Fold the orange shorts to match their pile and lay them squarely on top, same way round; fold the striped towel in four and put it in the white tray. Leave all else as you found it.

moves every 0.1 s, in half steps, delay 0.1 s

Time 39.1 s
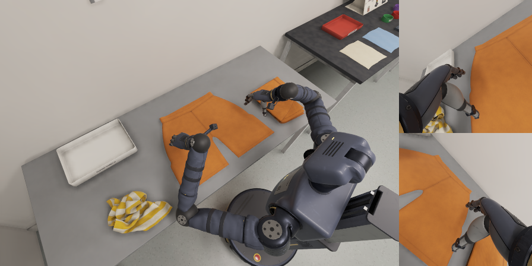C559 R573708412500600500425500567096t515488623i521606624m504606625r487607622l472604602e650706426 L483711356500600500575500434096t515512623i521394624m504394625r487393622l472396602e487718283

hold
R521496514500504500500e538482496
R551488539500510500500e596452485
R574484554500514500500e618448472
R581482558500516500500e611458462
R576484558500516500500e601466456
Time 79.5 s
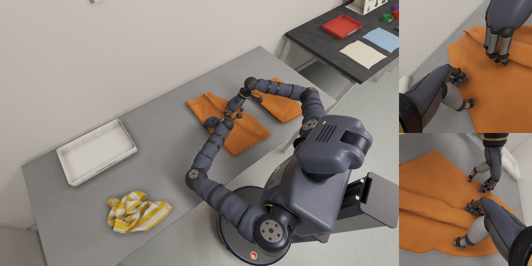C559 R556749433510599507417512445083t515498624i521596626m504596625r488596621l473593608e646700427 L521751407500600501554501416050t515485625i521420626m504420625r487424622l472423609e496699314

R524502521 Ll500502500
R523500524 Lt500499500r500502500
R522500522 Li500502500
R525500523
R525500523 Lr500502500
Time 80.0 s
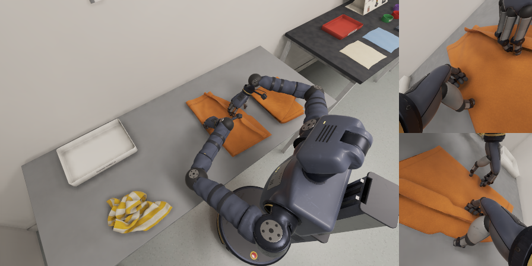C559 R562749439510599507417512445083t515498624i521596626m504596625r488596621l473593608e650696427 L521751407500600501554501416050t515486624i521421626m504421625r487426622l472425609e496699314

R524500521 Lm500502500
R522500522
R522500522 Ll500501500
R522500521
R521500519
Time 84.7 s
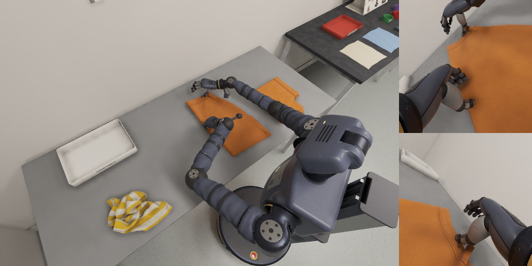C559 R497743470439579503421439504062t515508625i521585626m504585625r488587621l473585610e607721420 L521751407500600501554501416049t515485624i521422626m504422625r487427622l472426609e496699314

R514504511
R516504510
R517506512l500502499
R517506512
R518504513
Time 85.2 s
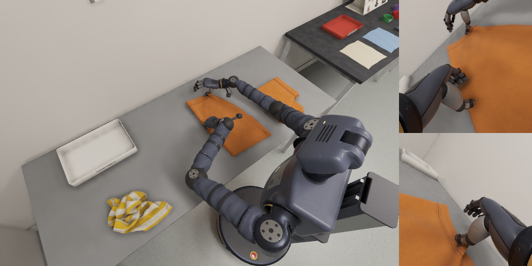C559 R501744472439579503421439504062t515508625i521585626m504585625r488587621l474585610e609721421 L521751407500600501554501416049t515485624i521422626m504422625r487427622l472426609e496699314

R518504513l499500500
R520504512t499499500
R518504513l500501500
R517502512501500502500l499506498
R514502511
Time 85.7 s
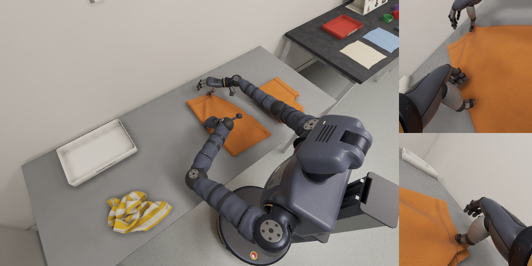C559 R506744476439579503421438504061t516509625i521585626m504585625r488587621l474583611e611721421 L521751407500600501554501416049t515485624i521422626m504422625r487427622l472426609e496699314

R513504509
R508502507l500501500
R504502503t499497500
Rt498496499
Rl499502499
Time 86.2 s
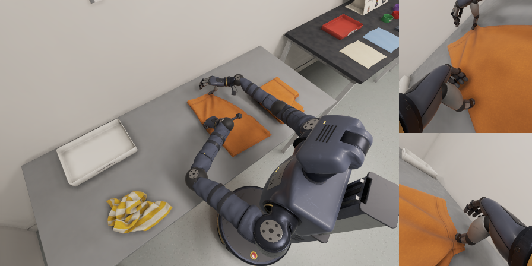C559 R509745477438579503422438504061t515509624i521585626m504585625r488587621l473585610e611721421 L521751407500600501554501416049t515485624i521422626m504422625r487427622l472426609e496699314

hold
R500490500t498496500l500501499
R500466500l500501500e511484512
R502456499498504496500l500501500e524476517
R507466496497512490500t501500500l499505498
R521476487495518487500t501502500
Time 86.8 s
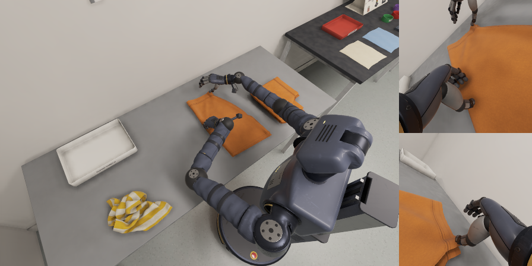C559 R509738477440580504420440506064t514506624i521585626m504585625r488587621l473584611e616717424 L521751407500600501554501416049t515485624i521422626m504422625r487427622l472426609e496699314

R537480477495522485500l500501499
R554482466495524482500
R570484456495524480500l500501500
R580486446493526481500l499506498
R587490441492528479500
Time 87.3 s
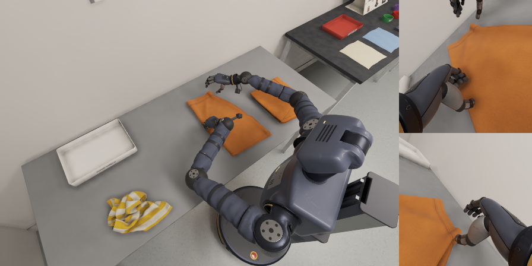C559 R524734469456589512415455526063t515507624i521585626m504585625r488587621l474583611e642703427 L521751407500600501554501416049t515485624i521422626m504422625r487427622l472426609e496699314

R582492441492528479500
R572494443490530480500l499500500
R563500448488530481500
R556504452487530482500
R551510454485530483500l500501500
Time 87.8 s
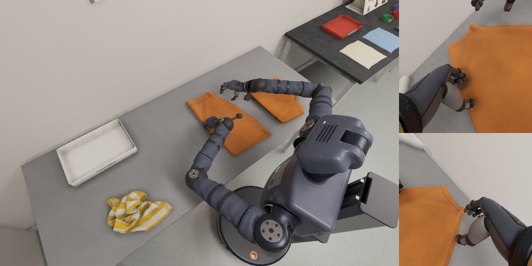C559 R545733453476596514419472552063t515508624i521585626m504585625r488586621l473583611e657688425 L521751407500600501554501416049t515485624i521422626m504422625r487427622l472426609e496699314

R548514458486530485500l499506498
R545518460487530487500l499506498
R541520461487528487500
R536522464488526486500l500501500
R530524467489522488500
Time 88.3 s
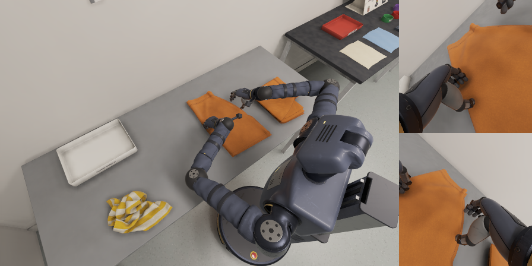C559 R558737441491599506434489574063t515508624i521585626m504585625r488586621l473585610e659685425 L521751407500600501554501416049t515485624i521422626m504422625r487427622l472426609e496699314

R526524471490520489500
R523522475490518489500l500502499
R515514481494512492500
hold
Rl500501500
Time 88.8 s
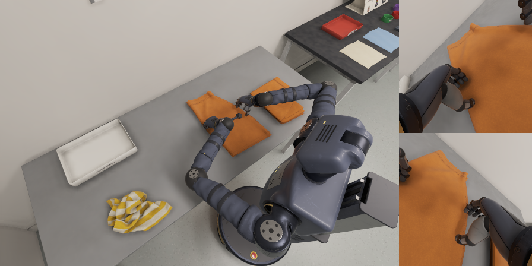C559 R564742434500600500446500584063t515508624i521585626m504585625r488586621l474584611e658688424 L521751407500600501554501416049t515485624i521422626m504422625r487427622l472426609e496699314

Rl499500500
R500502500l499501499
R500506500l499503499
R500514500500496500500l499505499
R501522502500492500500
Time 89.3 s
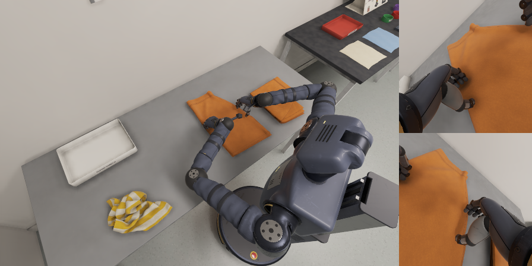C559 R564743434500600500446500584063t515508624i521585626m504585625r488586621l473586610e659688424 L521751407500600501554501416049t515485624i521422626m504422625r487427622l472426609e496699314

R503526501500490500500
R503526501500490500500
R501524502500490500500
R501516502
hold
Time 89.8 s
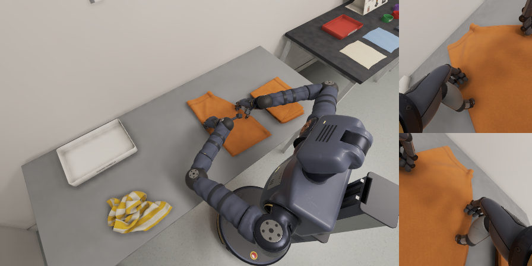C559 R565750435500600500438500579063t515508624i521585626m504585625r488586621l472588610e660687424 L521751407500600501554501416049t515485624i521422626m504422625r487427622l472426609e496699314

R500502500
hold
Li500502500
hold
R500502500 L501508497
R500504500 Lr500501499
R500506500 L501510497l500501500
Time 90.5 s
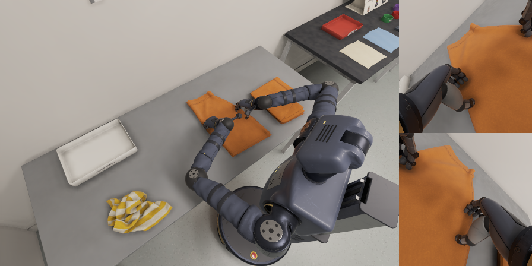C559 R565750435500600500438500579063t515508624i521585626m504585625r488586621l472588610e660687424 L521751407500600501554501416048t515485624i521422626m504422625r487427622l472426609e496699314

R500508500
R500508500
hold
R500508500
Rt501501501m499500500
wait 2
Rm500501500 Lm500501500
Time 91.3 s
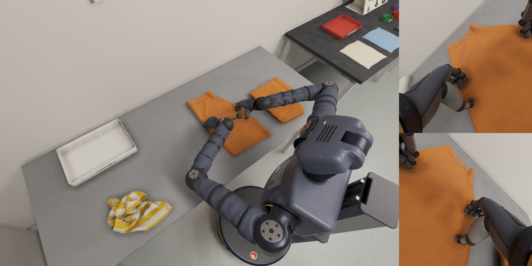C559 R565751435500600500438500579062t514508625i521586625m504586625r488586621l472588610e660688424 L521751407500600501554501416048t515485624i521422626m504422625r487428621l472427609e496699314

Rt501500500m500500501r500497500l500499500
Rt501504500i500497500m500498500r500494500l500494500
Rt501509500i500495500m500497500
Rt501511499i500494500m500497500
Rt501509499m500497500r500497500l500498499
Rt501506499i500496500m500497500r500496500l500497500
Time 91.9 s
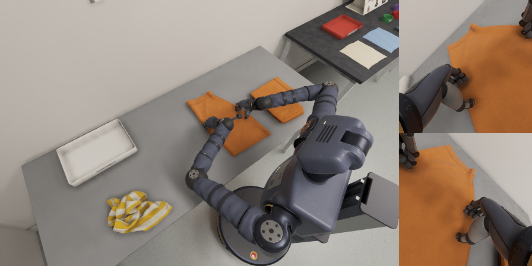C559 R565751435500600500438500579052t515515624i521582625m504583625r488580621l472582609e660688424 L521751407500600501554501416048t515485624i521422626m504422625r487428621l472427609e496699314

Rt500503500i500496500m500496500r500495500l500495500 Lr500501500
Rt500501500r500496500 L499510498
Rm500497500r500497500l500497500
Rr500497500l500498500
Rt501507500i500494500m500496500 Lt500493499i500505499m500503500
Rt502521496i500487498m500493499 Lt501480497i500512498m500506499
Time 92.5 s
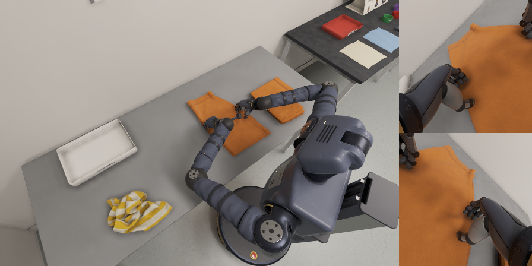C559 R565751435500600500438500579049t515515624i521579626m504579625r488574621l472576609e660688424 L521751407500600501554501416048t515485624i521422626m504423625r487428621l472427609e496699314

Rt503534491i500480496m500489498r500499500l500499500 Lt503467491i500519496m500510498
Rt503536487i500478494m500487497r500496500l500496500 L500510500t504464487i499521495m500512497r500503500l500503500
Rt502525490i500482495m500489498r500493500l500493500 L500510500t503474489i499518495m500512498r500505501l500506500
R503506501i499485496m500491499r500492500l500492500 Lt501484494i500515496m500510499r500506501l500507500
Rt501515494i499484496m500491499r500493500l500493500 Lt502484494i500516496m501509499r500506501l500506500
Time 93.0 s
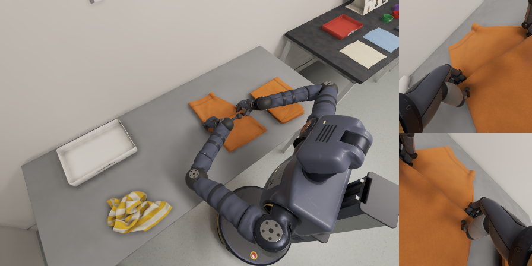C559 R565751435500600500438500579005t518545618i521564623m504566623r488568621l472570609e660688424 L521751407499600501554501416005t517456618i520437623m504435623r487433621l472431609e497699314

R501508502t501516493i499483495m501491498r500495500l501495500 Lt502482492i500517495m501510498r500506500l500506500
R501510502t502518491i500482494m501490497r500496500l501495500 L499512498t502480490i499518494m500511497r500506500l500505500
R503510501t502519491i500481494m501490497r500496500l500496500 Lt502479489i499519493m500511497r500505500l501505500
Rm500490497 Li499519493r500504500
Rt501521490i498481493m500489497r500497500l500498500 Lt502478489i499520493r500504499l500503500
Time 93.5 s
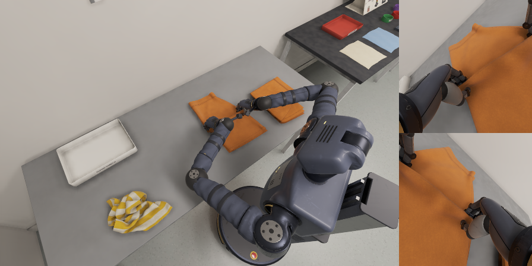C559 R565751435499600500438499578003t518544619i522562625m505563624r488561622l472561609e660688424 L521751407499600501554501416003t518457620i521439624m504439624r487440622l472440609e497699314

Ri498480492r500496500l500498500 Lt502477488m501511496
R502510499t501522489m500489496l500498500 Lt502476488i499521492r501504499l500502500
R503510501i500479492l500498500 L499512498t502475487m500511496r501504500l500502500
Rt502522488m500489495r500497499 Lm500511496
Rt502523488i499478492 L498512496i501522492m500512496r500504499
Rm501488496l500499500 Li501522491r500504499l500501500
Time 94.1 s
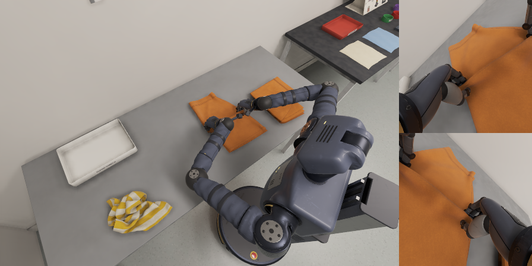C559 R565751435499600500438499578003t518544620i522562625m504562625r487558622l472558609e660688424 L521751407499600501554501416002t517457621i520439625m504440625r487442623l472443609e497699314

Lt502474486i500523491m501512495r500505499
Ri498478491r500497499 Lt502473486m501512495l500502500
Rt501524487i498477491m500488495l500499500 Lt501472485
R503510501 Lm500513495r500504499l500502500
R503510501 L502512499t501470484i490519492
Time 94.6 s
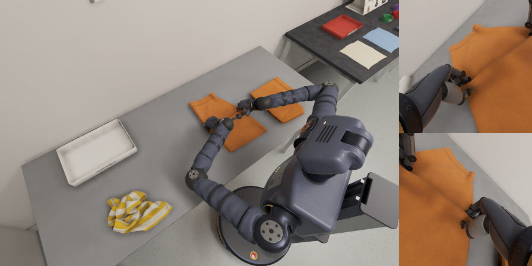C559 R565751435499600500438499578002t517544620i518562625m504560625r487556622l472557609e660688424 L521751407499600501554501416002t519459622i530443625m504442625r487445623l472446609e496699314

Rr500498500
Rt502525487 Lt502469484
Lt502469484i493522491r501504499l500501500
Rm501488495l500499500 Li493522490m501513494
Ri502476491 Lt503469483i496524489l500501500
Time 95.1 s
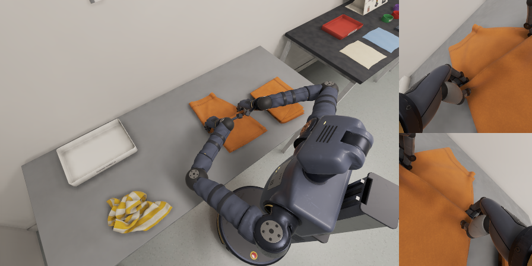C559 R564751435499600500438499578002t517544620i518562626m503560625r487555622l472556609e660688424 L521751407500600501554501416002t516458622i523441626m503442626r487446623l472447609e497699314

hold
Rr500498499 Lm502514494
Rt501526486l501499500
Rm501487495r501497499 Lr500503499
Rt500527486 Li498525489l501501500
hold
Ri495476490m500487494 Lr501503499
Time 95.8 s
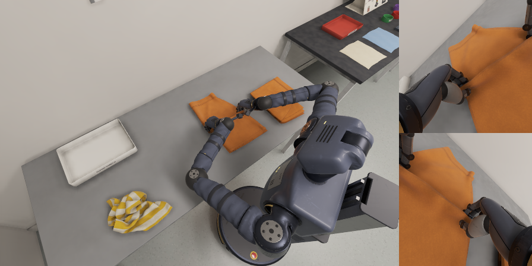C559 R565751435499600501438499579002t520543621i524561626m505560626r488554622l473555609e660688424 L521751407500600501554501416002t516458622i522441626m503443626r487447623l473449609e497699314

Rl500499500
R502508499 L496508497
R502496499t500528485 L496496497
R500480500r500498500 L496482497
R500466500 L499468498
R502458499 L499456498
R502454499501500502500m500487494r500498499 L499452498501500502500
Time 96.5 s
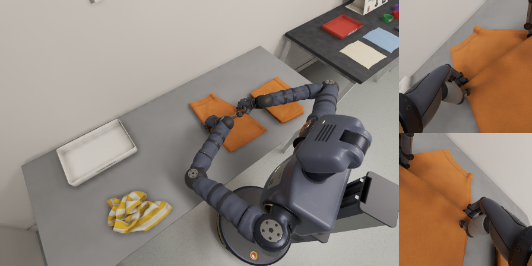C559 R565746435500600500438500578002t520544621i524562626m505559626r488553622l473554609e660683424 L521746407500600500554500416002t516458622i521441626m504443626r487448622l473449609e496696314

R500450500504500503500 L499452498504498503500t504468482
R500446500504500503500 L499448498504498503500
R502444499504500503500 L499444498504500504500e490458503
R502442499504500504500i496474490 L499442498506500504500e488442504
R503440501506500504500 L501440497506500504500e488446499
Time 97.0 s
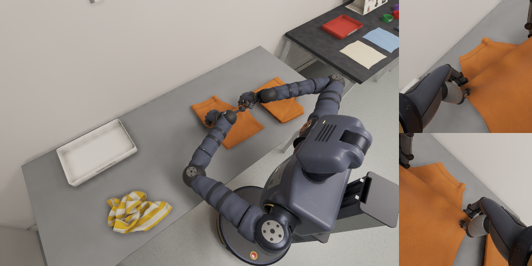C559 R565730435497600503438495578001t520544621i521563627m504558626r487552622l473554609e662673424 L521730407497600504555505416001t517458622i521440626m504443626r487448622l473449609e493687314

R503438501506500504500i499473489m501487494l500499500 L499438498504500504500e494454501
R502438499506500504500r500499500 L496438497504500504500e492442497
R502436499506500504500t501528484 L498436496506500504500e491442496
R502436499504500504500t499528485 L499436498506500504500e498456496
R500436500505500506500m500488494r500499500 L499436498506500504500e498460496
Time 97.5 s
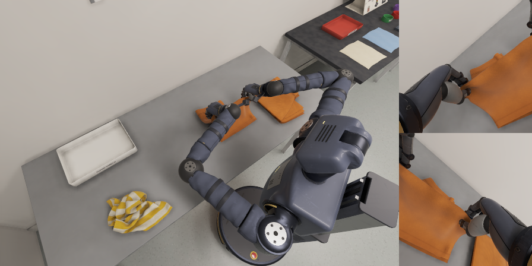C559 R565714435493599508438489578000t522545621i519562627m504557626r488551621l473553609e665664421 L521714407494599510554511417001t517458622i521440627m504443626r487449622l473449609e492673314

R500438500507500505500l500499500 L501438497506500504500e498468496
R502438499506500504500i500473488e507482492 L501438497506500504500r500502499e499470498
R502440499504500504500t499528484 L501442497504500504500
R502442499504500504500 L499442498504500504500
R502444499504500504500i499472488m502488494 L500444500506500504500
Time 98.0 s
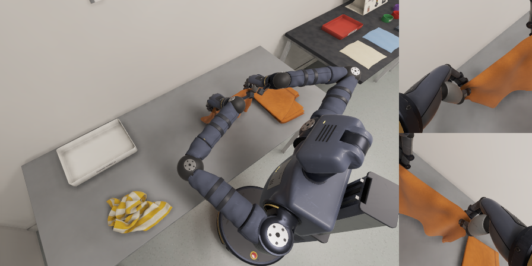C559 R565698435489598514438482577000t523545621i521562627m503557626r488550621l473552609e667659419 L521698406490598515553518417001t517458622i521440627m504443626r487449622l473449609e492664313

R502448499504500504500 L502448499506500504500
R499450498504500504500 L501452497
R500456500504500503500 L499456498504498503500
R500462500504502503500 L499460498504500503500
R502464499504502503500 L499464498504500503500e503476496
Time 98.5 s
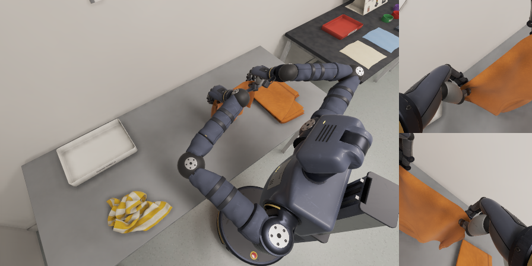C559 R565684435485597517439477576000t523545621i519562627m505556625r488550621l473552609e667655418 L521684407487597519553523418001t517458622i521440627m504443626r487449622l473449609e493659313

R502472499503500501500 L499472498504500503500
R500484500 L499484498
hold
hold
hold
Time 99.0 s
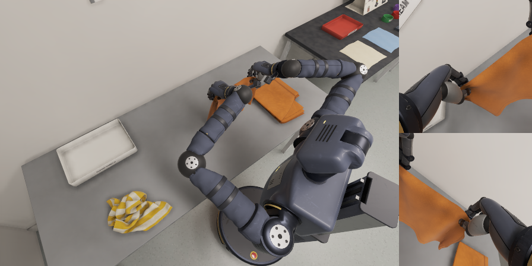C559 R565680435485597519439476575000t523545621i519562627m505556625r488550621l473552609e667653417 L521680407486597521552525418001t517458622i521440627m504443626r487449622l473449609e493656312

R502500499
hold
hold
hold
hold
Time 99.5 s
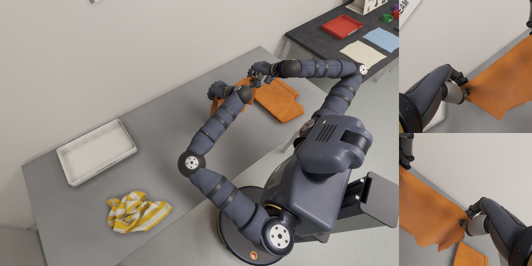C559 R565680435485597519439476575000t523545621i519562627m505556625r488550621l473552609e667653417 L521680407486597521552525418001t517458622i521440627m504443626r487449622l473449609e493656312

hold
hold
hold
hold
hold
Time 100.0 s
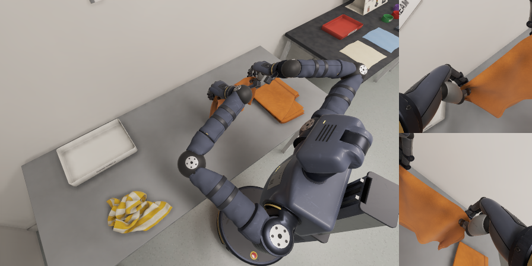C559 R565680435485597519439476575000t523545621i519562627m505556625r488550621l473552609e667653417 L521680407486597521552525418001t517458622i521440627m504443626r487449622l473449609e493656312

hold
hold
hold
hold
hold
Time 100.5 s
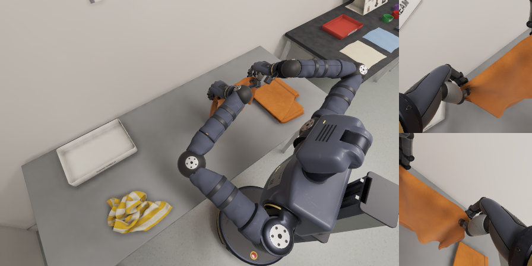C559 R565680435485597519439476575000t523545621i519562627m505556625r488550621l473552609e667653417 L521680407486597521552525418001t517458622i521440627m504443626r487449622l473449609e493656312

hold
hold
hold
hold
hold
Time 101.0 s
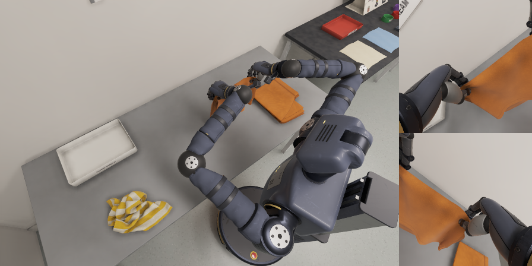C559 R565680435485597519439476575000t523545621i519562627m505556625r488550621l473552609e667653417 L521680407486597521552525418001t517458622i521440627m504443626r487449622l473449609e493656312

hold
hold
hold
hold
hold
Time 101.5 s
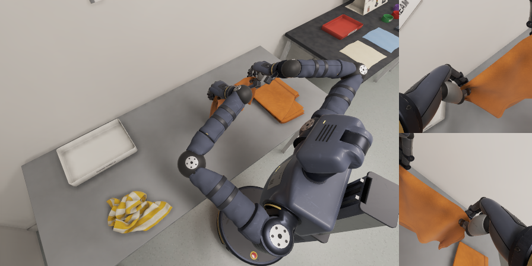C559 R565680435485597519439476575000t523545621i519562627m505556625r488550621l473552609e667653417 L521680407486597521552525418001t517458622i521440627m504443626r487449622l473449609e493656312

hold
hold
hold
hold
hold
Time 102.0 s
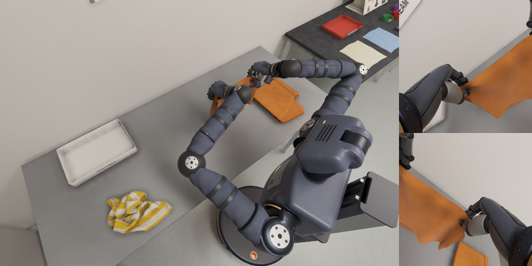C559 R565680435485597519439476575000t523545621i519562627m505556625r488550621l473552609e667653417 L521680407486597521552525418001t517458622i521440627m504443626r487449622l473449609e493656312

hold
hold
R500500500 L498500496500498500500 B500500499
R497500499 L496500497 B500500498
L496500497 B500500496
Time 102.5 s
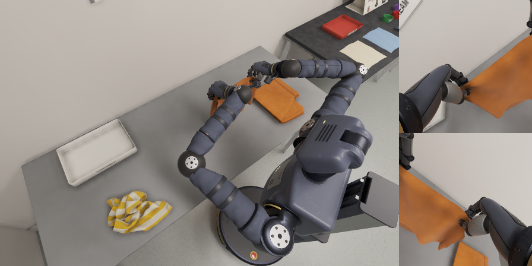C559 R565680435485597519439476575000t523545621i519562627m505556625r488550621l473552609e667652417 L521680406486597521553525419001t517458622i521440627m504443626r487449622l473449609e493656313

R497500499 L496500496 B500500494
R495500498501498502500 L495500494500498500500 B500500493
R492500497 L492500493 B500500492
R487500497500498500500 L489500492500496500500 B500500490
R485498496 L486500489 B500500488
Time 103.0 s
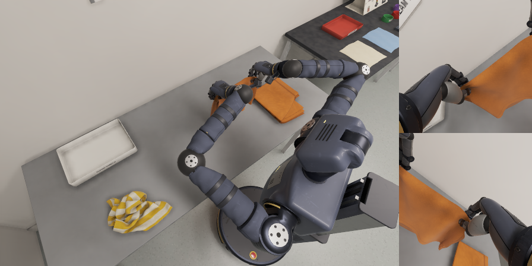C559 R567680435484597519440475576000t523545621i519562627m505556625r488550621l473552609e669650415 L522680407487597521552525418001t517458622i521440627m504443626r487449622l473449609e492656315

R482500496500496500500 L485498488500496500500 B500500487
R479500495500496500500 L482498487500496500500 B500500486
R477500494500496500500 L479498486500494500500 B500500484
R474500493500494500500 L478500482500494500500 B500500483
R471500492500494500500 L477500480500494500500 B500500482
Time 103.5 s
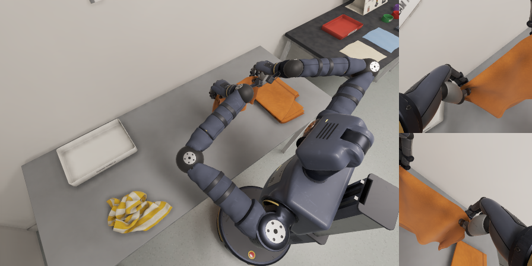C559 R568680435485597520441475577000t523545621i519562627m505556625r488550621l473552609e672642410 L524680409487597521551525417001t517458622i521440627m504443626r487449622l473449609e491657318

R470500493500494500500 L474500480500494500500 B500500481
R467500492501494502500 L471498479500492500500 B500500480
R464500491501494502500 L471498479500492500500 B500500480
R464500491500492500500 L469498478500492500500e484494477 B500500479
R462500490500492500500 L468500476500492500500 B500500478
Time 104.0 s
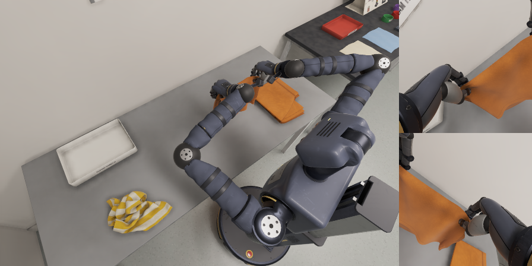C559 R569680436485597520442475577000t523545621i519562627m505556625r488550621l473552609e672633406 L525680409487597521550525417001t517458622i521440627m504443626r487449622l473449609e488657321

R462498490500492500500 L468498476500490500500 B500500477
R460498491498492501500 L467498474500490500500 B500500476
R459500489499492503500 L467500474501492502500 B500500476
R457500490501492502500 L464500473500490500500 B500500476
R456500489500492500500 L462498474500490500500 B500500476
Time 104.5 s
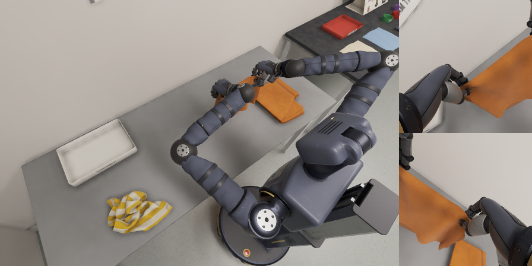C559 R570680436485597520442475578000t523545621i519562627m505556625r488550621l473552609e672625400 L525680410487597522550525417001t517458622i521440627m504443626r487449622l473449609e485657325

R454500489500490500500 L462498474500490500500 B500500476
R455500491500490500500 L463500471498490501500 B500500476
R457500490500492500500 L463500471498490501500e479494472 B500500476
R456500489501492502500 L464498473500490500500 B500500476
R456500489501490502500 L464498473500490500500 B500500476
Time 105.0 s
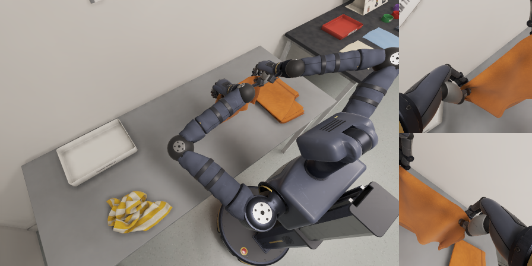C559 R571679436486597520442476578000t523545621i519562627m505556625r488550621l473552609e670619396 L525680410487597521550525417001t517458622i521440627m504443626r487449622l473449609e482657329

R457500490500490500500 L464500473500490500500 B500500476
R457500490500492500500 L464498473500492500500 B500500477
R455500491501492502500 L462498474500492500500 B500500478
R457500490501492502500 L464498473500490500500 B500500479
R459500489500492500500 L467500474498490501500 B500500480
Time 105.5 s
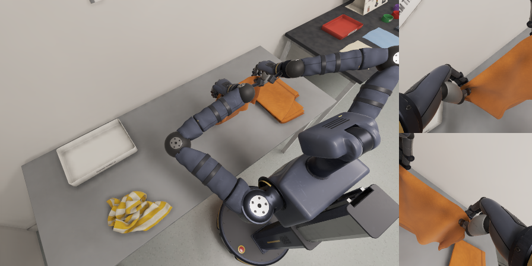C559 R570680436485597520442475578000t523545621i519562627m505556625r488550621l473552609e668616393 L525680410487597522549525417001t517458622i521440627m504443626r487449622l473449609e479659333

R462500492500492500500 L468500476498492501500 B500500481
R462500492498492501500 L469498478500492500500 B500500482
R464500491498492501500e476504514 L471498479500492500500e485494474 B500500483
R467500492500494500500e483512520 L471498479500492500500 B500500484
R470500495500494500500e484516522 L474498480500492500500 B500500485
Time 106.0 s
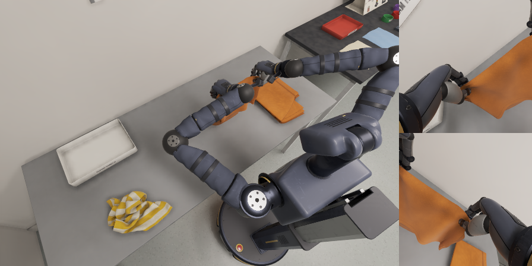C559 R569680435485597519441476577000t523545621i519562627m505556625r488550621l473552609e667616392 L524680409487597521550525417001t517458622i521440627m504443626r487449622l473449609e477658334

R472500494501494502500e486514521 L478498482500494500500 B500500487
R475500495501494502500e488514520 L478498484501494502500 B500500488
R477500494500496500500e487514518 L478500484500494500500 B500500490
R479500495500496500500e488512515 L481500485500496500500 B500500491
R480500496500496500500e489510514 L482498487500496500500 B500500493
